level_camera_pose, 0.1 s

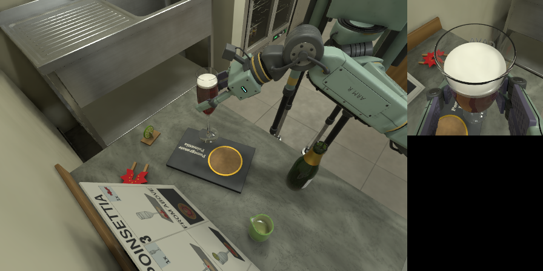R -12 374 407, -78 61 14, 17 -1 99, 53. Base. Camera 1434, -3 80 60, 100 4 0
R497593352422561514517499599053 B500500500

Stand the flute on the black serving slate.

R502593343422561514517499599045
